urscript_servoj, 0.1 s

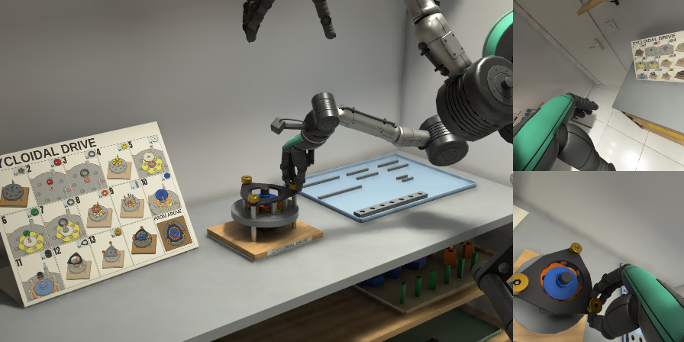R joints 25 29 -21 104 -3 -110 80, 491 -324 932, 1 0 -100, 37 -93 0, 18, tips 14 30 124, 24 63 126, 6 62 125, -10 43 56, -22 41 51. L joints 98 27 -38 79 52 -115 30, 541 187 1366, 0 1 -100, -100 0 0, 96, tips 15 12 123, 21 -106 124, 4 -106 125, -13 -107 122, -28 -104 102. Torso joints 329. Base. Camera 624 1385 1572, -2 -94 -34, -100 3 0
servoj([0.4435, 0.5133, -0.3598, 1.8090, -0.0475, -1.9270, 1.3953]) # right
rq_move(208) # right
set_thumb([0.014, 0.030, 0.124]) # right
set_index([0.024, 0.063, 0.126]) # right
set_middle([0.006, 0.062, 0.125]) # right
set_ring([-0.010, 0.043, 0.056]) # right
set_little([-0.022, 0.041, 0.051]) # right
servoj([1.7088, 0.4687, -0.6695, 1.3840, 0.9032, -2.0089, 0.5277]) # left
rq_move(0) # left
set_thumb([0.015, 0.012, 0.123]) # left
set_index([0.021, -0.106, 0.124]) # left
set_middle([0.004, -0.106, 0.125]) # left
set_ring([-0.013, -0.107, 0.122]) # left
set_little([-0.028, -0.104, 0.102]) # left
set_torso([0.329])
set_base([0.000, 0.000, 0.0000])

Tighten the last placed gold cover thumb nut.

servoj([0.4001, 0.5724, -0.3467, 1.8694, 0.0204, -1.8312, 1.2839]) # right
rq_move(204) # right
set_thumb([0.014, 0.028, 0.124]) # right
set_index([0.024, 0.065, 0.126]) # right
set_middle([0.006, 0.064, 0.125]) # right
set_ring([-0.010, 0.042, 0.056]) # right
set_little([-0.021, 0.041, 0.051]) # right
servoj([1.7080, 0.4694, -0.6691, 1.3857, 0.9035, -2.0094, 0.5283]) # left
set_base([0.000, 0.000, -0.0003])
